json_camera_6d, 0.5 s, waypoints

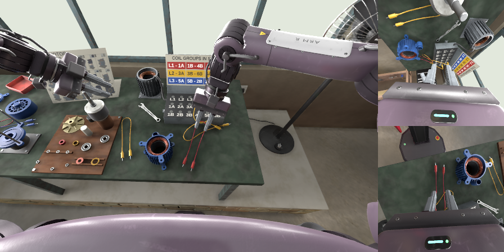R 45 -1 550, -25 75 61, -95 -30 -3, 23. L -269 -118 509, 62 21 76, -7 -95 32, 24. Base. Head 2 55. Camera 588, 0 -58 -82
{"right": {"position": [0.045, -0.001, 0.550], "rotation": [-0.160, 0.588, -0.793, -0.955, -0.296, -0.027], "gripper": 0.023}, "left": {"position": [-0.269, -0.118, 0.509], "rotation": [-0.786, 0.246, 0.568, -0.065, -0.946, 0.319], "gripper": 0.024}, "base": [0.000, 0.000, 0.000], "head": [0.036, 0.953]}

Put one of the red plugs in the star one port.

{"right": {"position": [0.027, 0.067, 0.556], "rotation": [-0.176, 0.140, -0.974, -0.947, -0.295, 0.129], "gripper": 0.023}, "left": {"position": [-0.269, -0.118, 0.509], "rotation": [-0.786, 0.245, 0.567, -0.065, -0.946, 0.319], "gripper": 0.024}, "base": [0.000, 0.000, -0.001], "head": [0.037, 0.953]}
